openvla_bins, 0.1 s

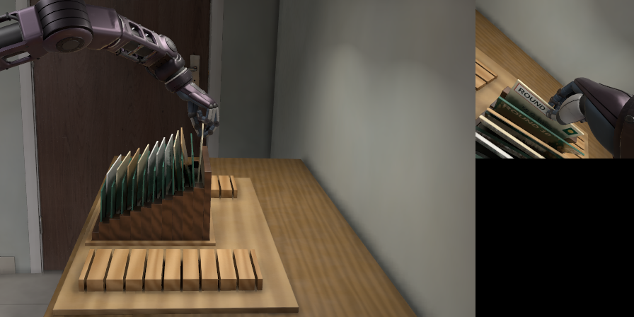R -81 -60 1310, -4 96 26, 100 2 6, 0, tips 13 34 104, 20 46 105, 5 46 105, -8 34 53, -17 33 48. Base. Camera 521, 4 -96 -26

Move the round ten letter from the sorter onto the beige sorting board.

128 126 127 128 125 125 0 128 128 128 128 128 128 128 128 128 128 128 128 128 128 128 128 128 128
